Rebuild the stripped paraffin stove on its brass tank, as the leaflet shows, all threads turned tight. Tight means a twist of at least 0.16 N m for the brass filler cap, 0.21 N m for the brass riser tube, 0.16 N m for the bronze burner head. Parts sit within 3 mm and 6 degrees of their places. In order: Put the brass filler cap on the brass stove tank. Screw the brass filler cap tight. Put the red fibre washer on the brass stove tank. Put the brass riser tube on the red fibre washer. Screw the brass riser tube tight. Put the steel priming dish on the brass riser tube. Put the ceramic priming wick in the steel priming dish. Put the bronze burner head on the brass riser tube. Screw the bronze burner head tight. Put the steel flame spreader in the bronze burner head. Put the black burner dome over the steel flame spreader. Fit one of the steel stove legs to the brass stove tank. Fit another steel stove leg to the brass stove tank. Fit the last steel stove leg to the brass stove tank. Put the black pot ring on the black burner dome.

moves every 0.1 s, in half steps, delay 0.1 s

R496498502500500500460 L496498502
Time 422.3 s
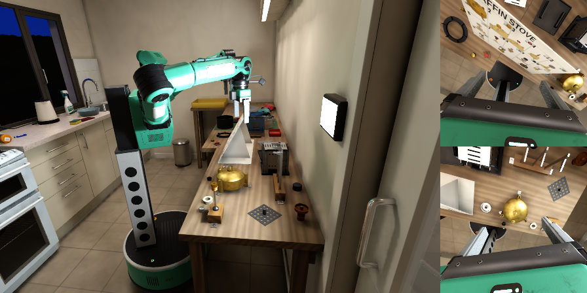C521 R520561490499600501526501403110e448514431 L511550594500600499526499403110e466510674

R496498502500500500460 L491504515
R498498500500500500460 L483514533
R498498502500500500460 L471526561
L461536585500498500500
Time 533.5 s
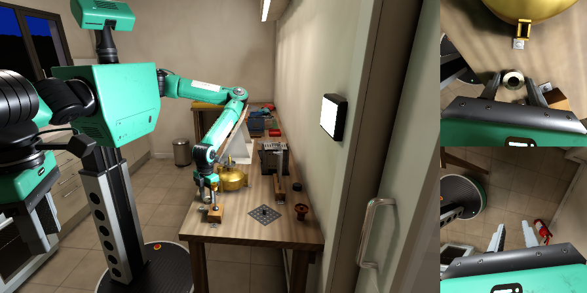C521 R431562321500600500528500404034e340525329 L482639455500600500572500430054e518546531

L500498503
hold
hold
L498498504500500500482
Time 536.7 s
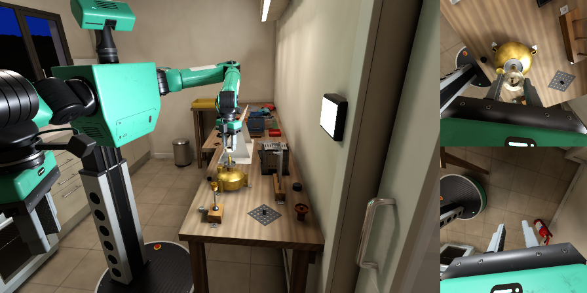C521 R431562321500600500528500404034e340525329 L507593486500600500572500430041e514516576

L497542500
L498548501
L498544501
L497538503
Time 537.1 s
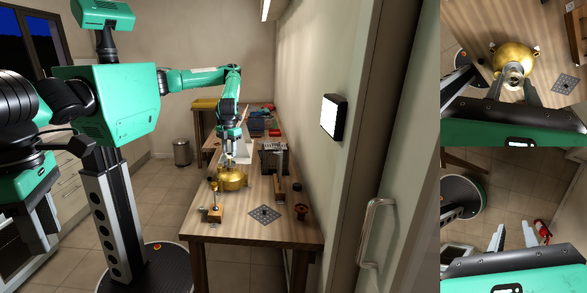C521 R431562321500600500528500404034e340525329 L507601486500600500572500430041e514520575

L497530503
L497522503
L500516503
L500514503e502504493
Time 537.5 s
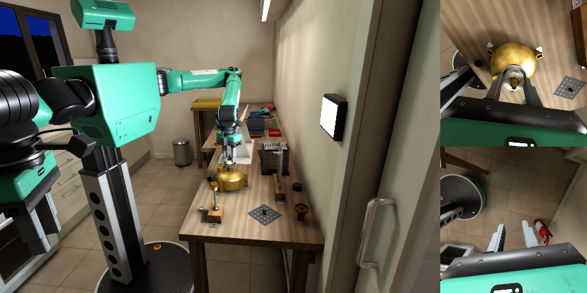C521 R431562321500600500528500404034e340525329 L507608486500600500572500430041e515524574

L500512503e503498492
L498508501e502500496
L498502501
hold
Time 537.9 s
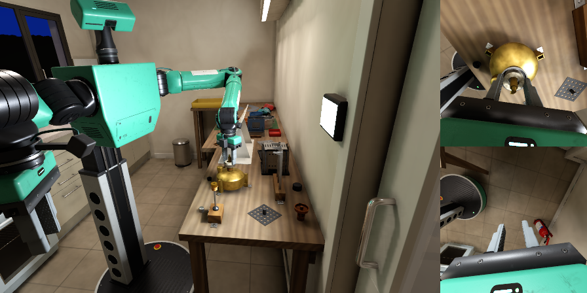C521 R431562321500600500528500404034e340525329 L507610486500600500572500430041e515524573

hold
L500502503500500500510
L500502503500500500509
hold
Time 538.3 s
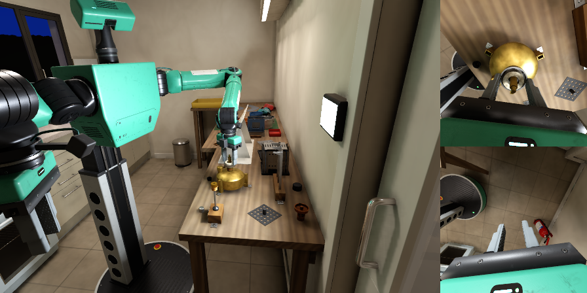C521 R431562321500600500528500404034e340525329 L507610486500600500572500430050e515524573

hold
L498498504
L498478504
L498454501
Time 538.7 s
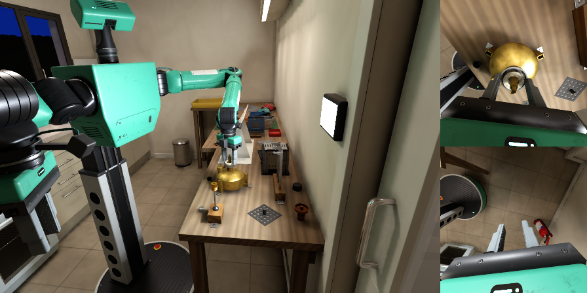C521 R431562321500600500528500404034e340525329 L507610486500600500572500430050e515524573

L499434498
L500430494500502500500
L506436479
L510448460499506498500
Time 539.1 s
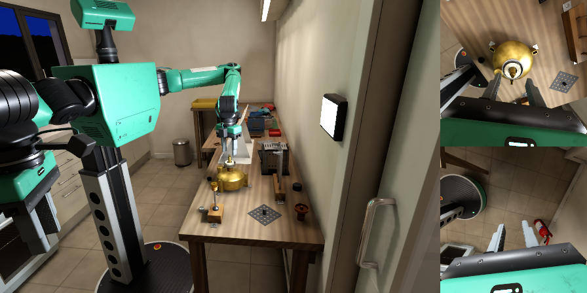C521 R431562321500600500528500404034e340525329 L507596485500600500571500430050e514518574

L519472433499512496500e520480435
L529496411500520494500
L540512399501528492500
L546522397499534490500
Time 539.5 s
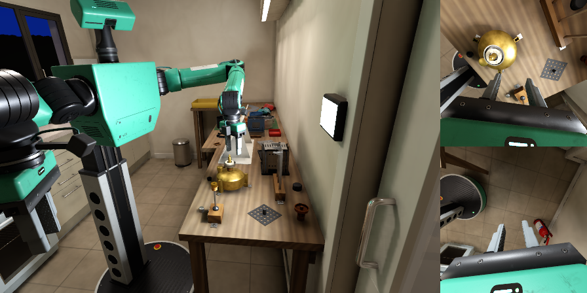C521 R431562321500600500528500404034e340525329 L513592468503600500563498422050e518514561

L554526403501536489500
L562528409501538489500
L571528414501538489500
L580528421502538487500
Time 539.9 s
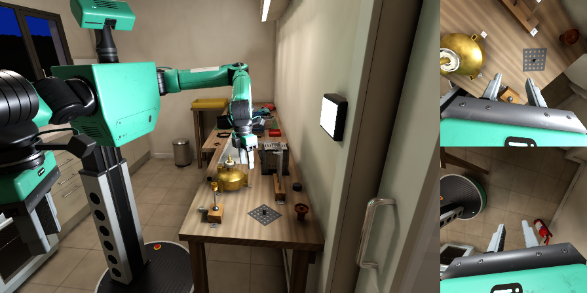C521 R431562321500600500528500404034e340525329 L527598445511599499536495407050e521519535

L588526427502538487500e493518416
L594528435505538488500
L600528445505536488500
L604528452504534489500
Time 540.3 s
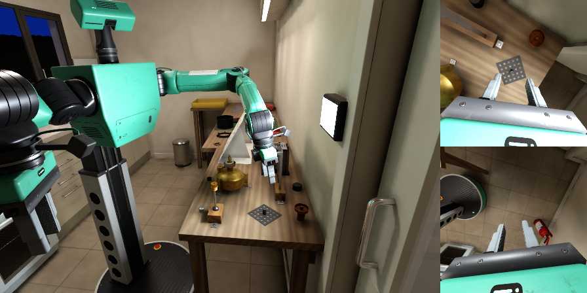C521 R431562320500600500528500404034e340525329 L544603431518598499512497401050e520522522

L600530463504530489500
L591532471503522492500
L574536481502514493500
L552536490
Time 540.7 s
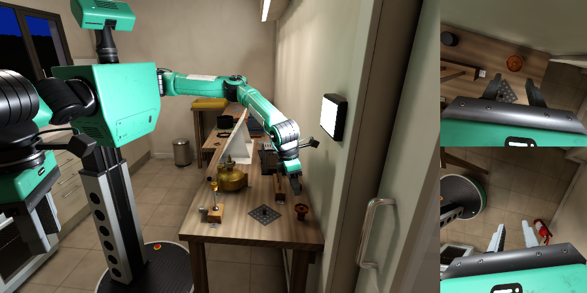C521 R431562321500600500528500404034e340525329 L567611422523597498491500400050e515532504

L530530498
L513522502
L502510506
L500504506
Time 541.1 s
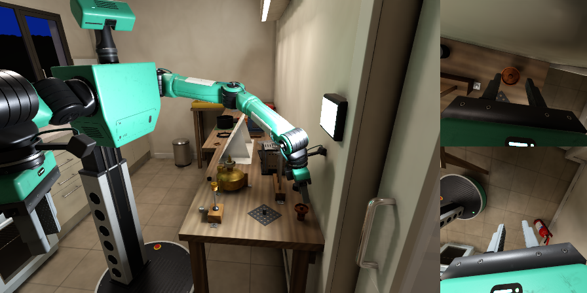C521 R431562321500600500528500404034e340525329 L571616421524597498491500400050e513536500

hold
L497498503500502500500
hold
hold
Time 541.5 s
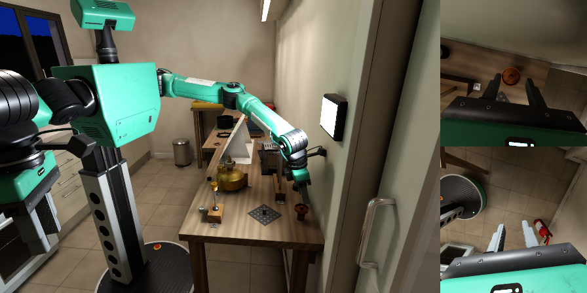C521 R431562321500600500528500404034e340525329 L571617421524597498490500400050e513536501

hold
hold
hold
hold
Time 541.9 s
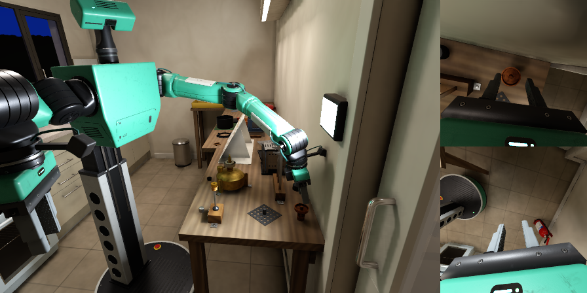C521 R431562321500600500528500404034e340525329 L571617421524597498490500400050e513536501

hold
L498498504500500500513
hold
hold
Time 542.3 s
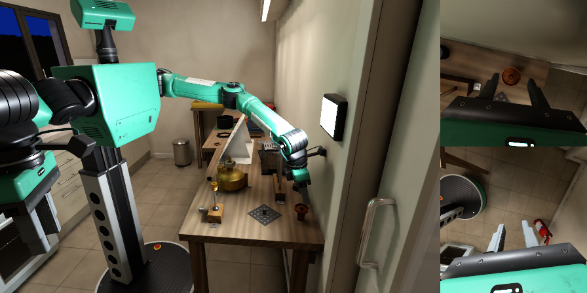C521 R431562321500600500528500404034e340525329 L571617422524597498490500400063e513536501

hold
L498510504
L499530508
L499546508
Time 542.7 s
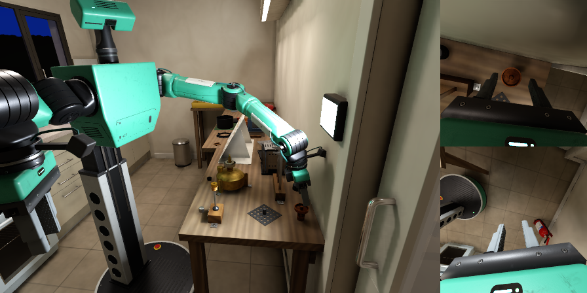C521 R431562321500600500528500404034e340525329 L571620422524597498490500400063e512538500

L501550507
L500544506
L497530503
L497516503
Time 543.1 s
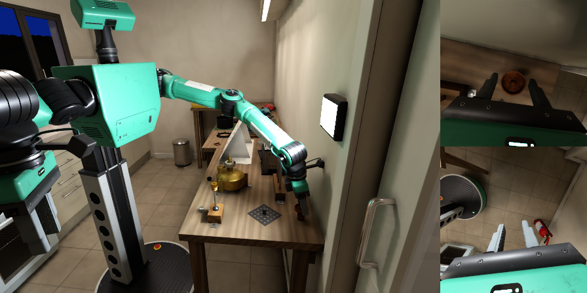C521 R431562321500600500528500404034e340525329 L571630423524597498490500400063e510545498

hold
hold
hold
L498498504500500500460
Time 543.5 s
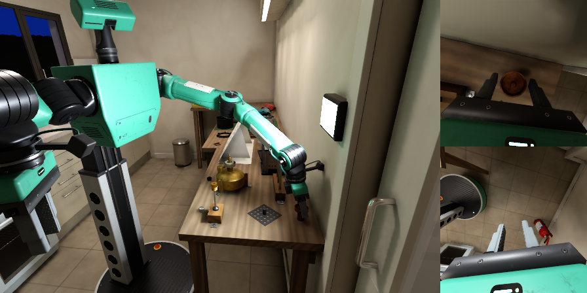C521 R431562321500600500528500404034e340525329 L571630423524597498490500400063e509545497

L497498503500500500460
L497498503499500498460
L497498503499500498490
L497486505498500501490
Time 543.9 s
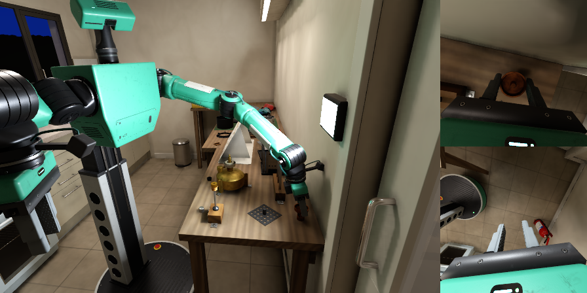C521 R431562321500600500528500404034e340525329 L571630423525597498490500400049e510545498

L492466509498500501490
L483438520
L469414535500500500500
L457398548
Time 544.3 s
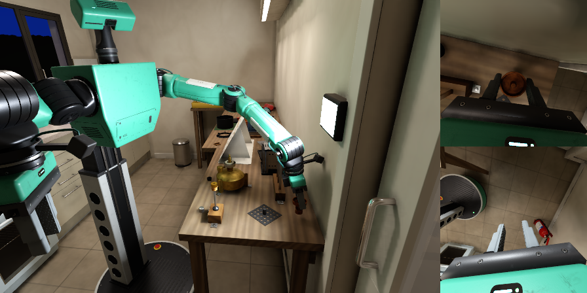C521 R431562320500600500528500404034e340525329 L569622425525597497490499400049e513540503

L451388553
L448384556
L448382556
L443392560e505424573
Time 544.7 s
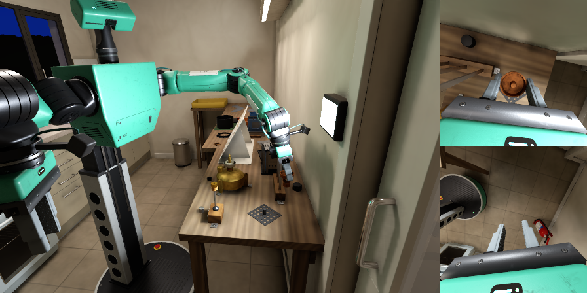C521 R431562321500600500528500404034e340525329 L557595437525597497490499401049e520519526

L437408568
L425432578501502502500
L414460590
L406480600
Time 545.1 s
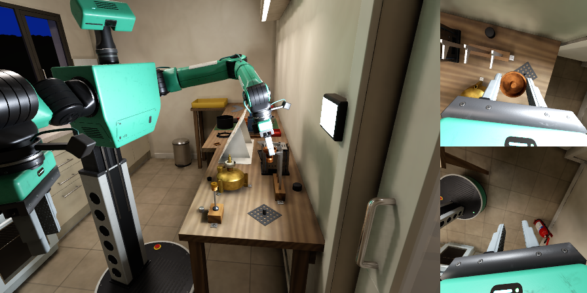C521 R431562321500600500528500404034e340526329 L541581453524597497489499401049e520507545

L403488602
L403490599500502503500
L405490598e477488586
L414494590
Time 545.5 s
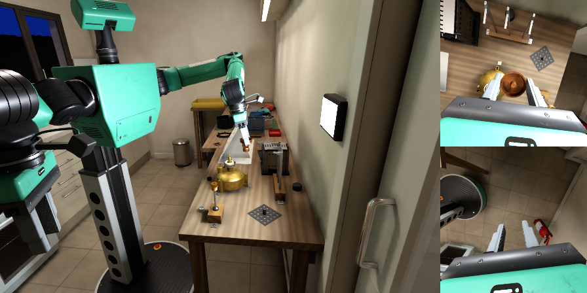C521 R431562321500600500528500404034e340526329 L521579474524597496488499401049e516504566

L428498576
L446508554
L469520532
L486528517
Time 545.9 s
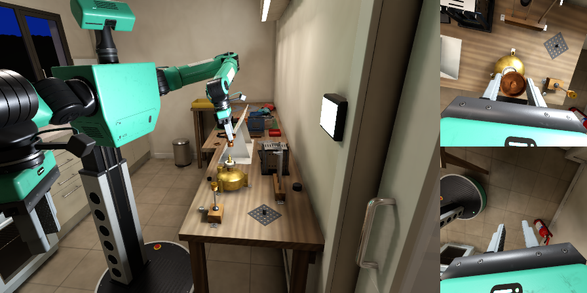C521 R431562321500600500528500404034e340525329 L509581486524597496488499401049e512506576

L494526508
L497516503
L498506501
hold
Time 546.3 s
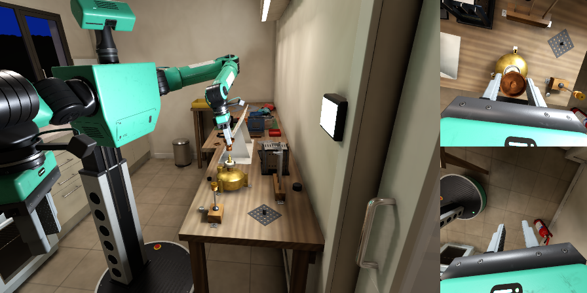C521 R431562321500600500528500404034e340525329 L509585486523597497488499401049e513508576

L498498504
hold
L500504503
L498514501502500499500
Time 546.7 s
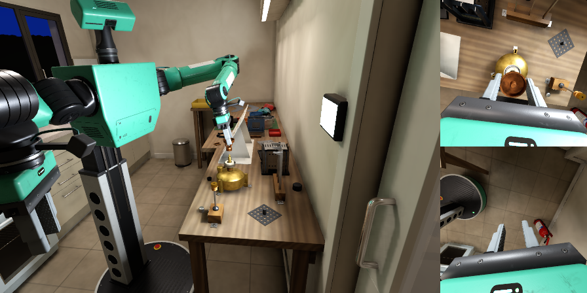C521 R431562321500600500528500404034e340525329 L509585486523597496488499401049e513508576

L498520501
L498518501
L497516503e503502495
L498514504
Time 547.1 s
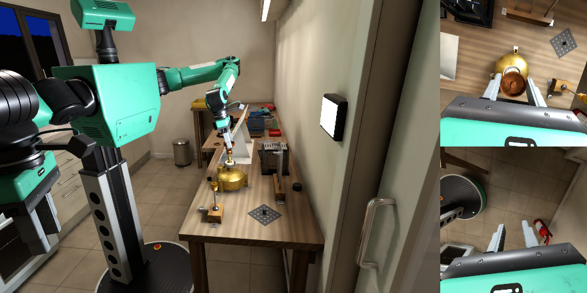C521 R431562320500600500528500404034e340525329 L509589486524597497488500401049e514510575

L498510504
L497510503
L498508501500506500500
L498504501500516500500
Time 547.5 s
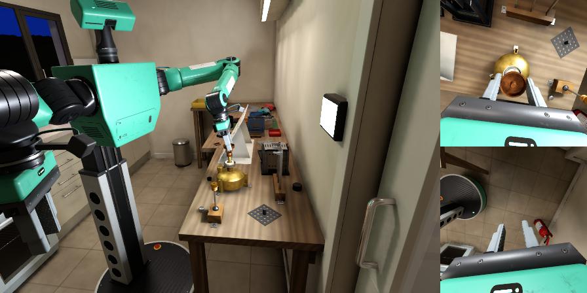C521 R431562321500600500528500404034e340525329 L509592486524597497487500401049e514511574

L497502503500524500500
L497502503500530500500
L497502503500534500500
L497502503500536500500
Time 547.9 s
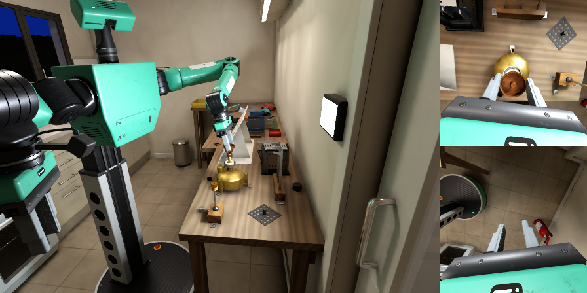C521 R431562321500600500528500404034e340525329 L509592486523597493469500405049e513511576

L497502503500536500500
L497502503500536500500
L497502503500536500500
L497502503500536500500e494494508
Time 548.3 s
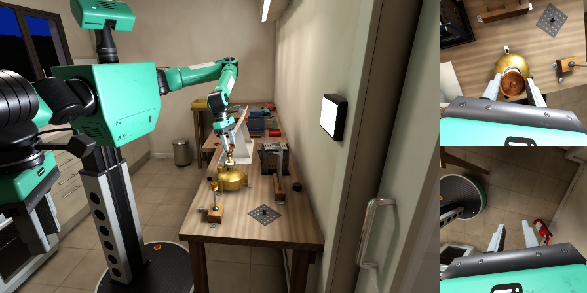C521 R431562321500600500528500404034e340525329 L508592485521597487445500416049e512511580

L497502503500536500500
L497502503500536500500
L497502503500532500500
L495502504500528500500
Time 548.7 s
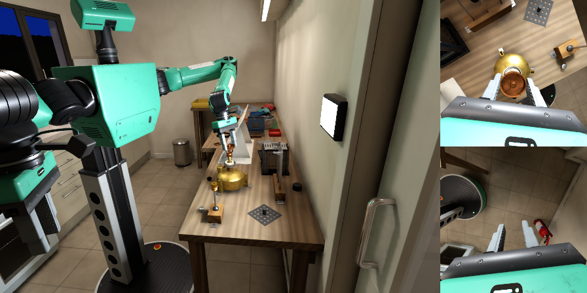C521 R431562321500600500528500404034e340526329 L508592485516597481424500435049e510510583

L497502505500520500500
L498502504500510500500
hold
hold
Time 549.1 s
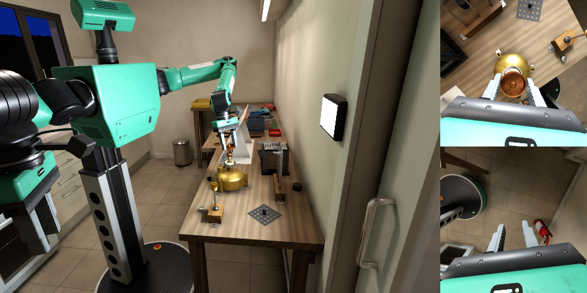C521 R431562320500600500528500404034e340526329 L508592485514597480418500442049e509510584

hold
L498502504500500500511
hold
hold
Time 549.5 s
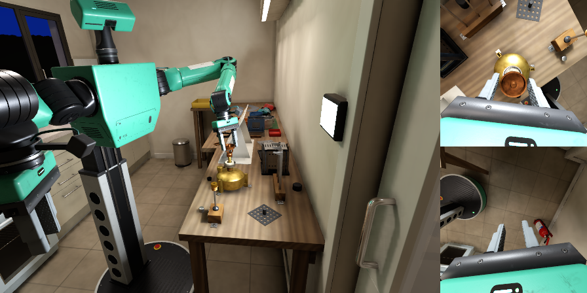C521 R431562321500600500528500404034e340526329 L508592485514597480418500442060e510510584

hold
L495498504505500503500
L495500507516500513500
L498500507524500519500
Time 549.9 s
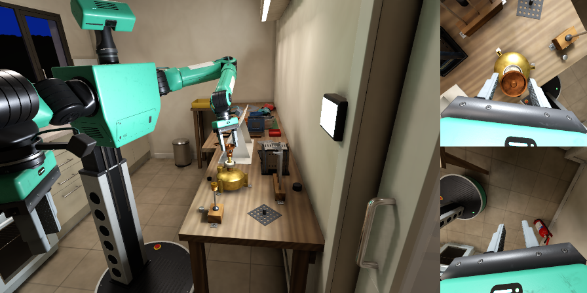C521 R431562321500600500528500404034e340526329 L507592486510598485418500442060e511509581

L498498507527500519500
L497498505519484516500e514486461
L495498504509452508500
L497498505503424503500
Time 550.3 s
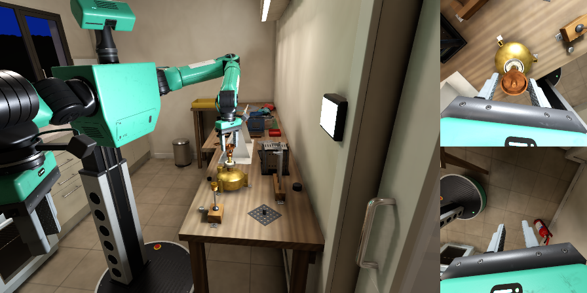C521 R431562320500600500528500404034e340525329 L507592486499600500429499430060e513507574

L498498504500404500500e500500497
L500498503500394500500
L498498501500390500500
L498500501500388500500e500496497
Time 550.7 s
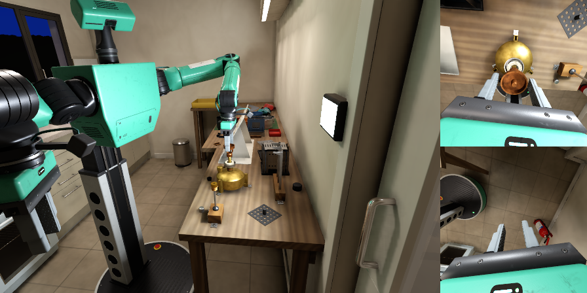C521 R431562321500600500528500404034e340525329 L507592486499600500497500400060e513507574

L500500503500390500500
L498498504500390500500
L498500504500390500500e501502502
L498500504500390500500
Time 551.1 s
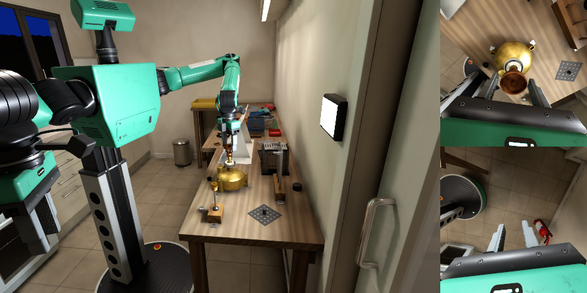C521 R431562321500600500528500404034e340525329 L507592486499600499571500430060e513507574

L500498503500390500500e500498494
L498498501501390502500
L498498501500390500500
L498500504502390499500e502502499
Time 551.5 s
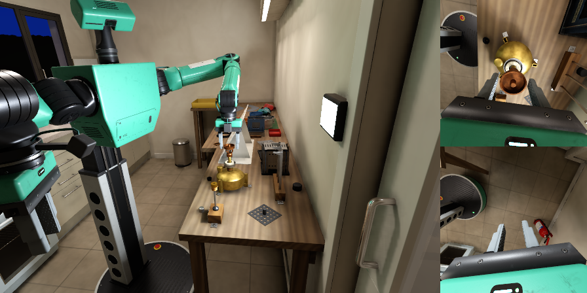C521 R431562320500600500528500404034e340525329 L507592486499600499600501505060e513507574

L498498504502390499500
L498498501500390500500e500494494
L498500501500390500500
L500498503500390500500
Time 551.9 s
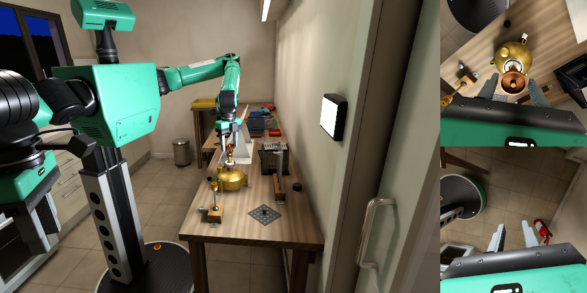C521 R431562321500600500528500404034e340526329 L507592486500600499572501570060e513506574

L498500504500390500500e500498497
L498500504500398500500
L497498503500410500500
L498498501500436500500
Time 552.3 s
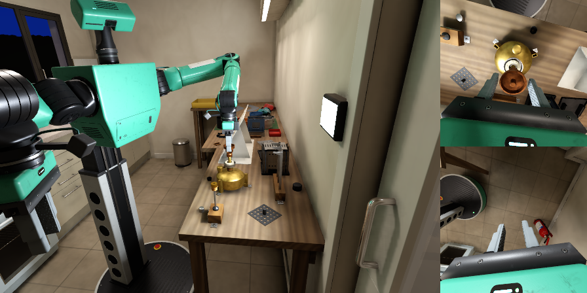C521 R431562321500600500528500404034e340526329 L507592486500600499502501600060e513506574

L500500503500470500500
hold
hold
hold
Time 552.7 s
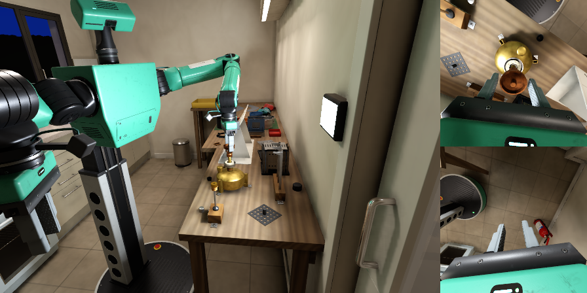C521 R431562321500600500528500404034e340526329 L507592486500600499481501598060e513507574

L497498503500500500460
L497498503500500500460
L500498503500502500460
L498498504500500500490
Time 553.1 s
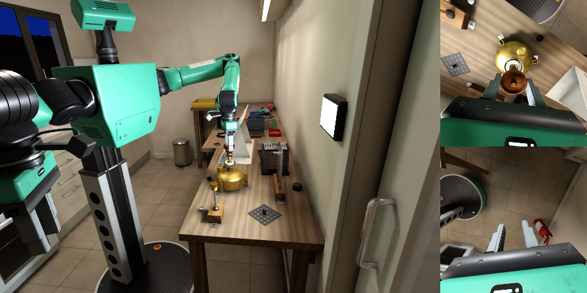C521 R431562320500600500528500404034e340526329 L507592486499600499481501598049e513507574

L498498504500518500490
L498498504500550500490e502498496
L500498506500578500500
L500498506500598500500
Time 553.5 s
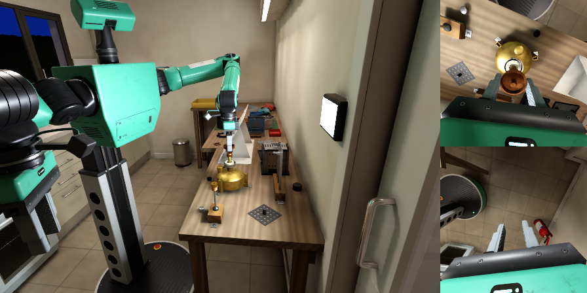C521 R431562320500600500528500404034e340525329 L507592486499600499514501599049e513507574

L500498506500608500500e500498497
L500498506500612500500
L500498506500614500500
L500498506498614501500e500500500
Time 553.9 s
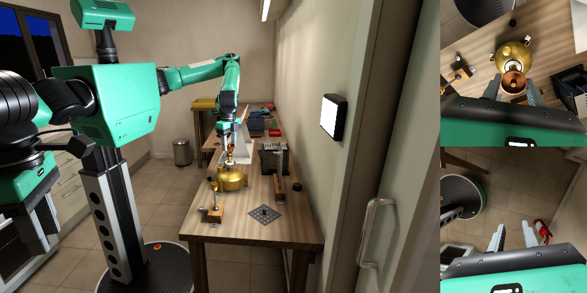C521 R431562320500600500528500404034e340525329 L507592486499600500582500557049e513507574

L501498507498614501500
L501498507498614501500e499496498
L501498507498612501500
L502498506500612500500
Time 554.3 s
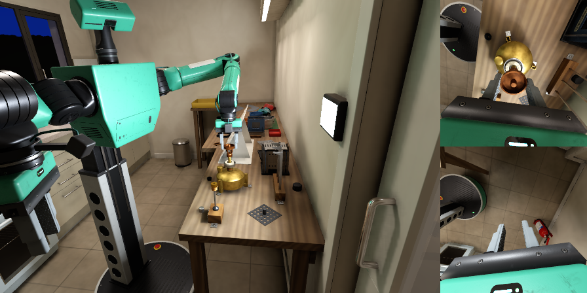C521 R431562320500600500528500404034e340526329 L507592486500600499597500477049e513506574

L502498506500614500500e502502499
L502498506500614500500
L502498506500612500500e502500499
L502498506500612500500
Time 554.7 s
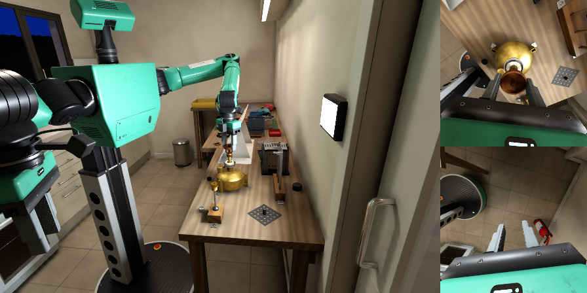C521 R431562320500600500528500404034e340525329 L507593486499600500548500412049e513507574

L502498506499614498500e500500497
L504498505499614498500
L503498503499612498500e500498497
L503498503497612500500
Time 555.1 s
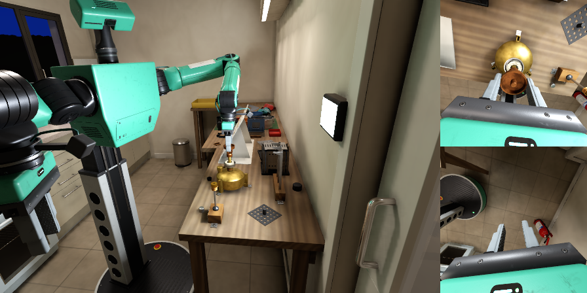C521 R431562321500600500528500404034e340525329 L507593486500600500467500406049e514507574

L503498503498614501500e500496497
L503498503498614501500
L503498503497606500500
L501498502497592500500
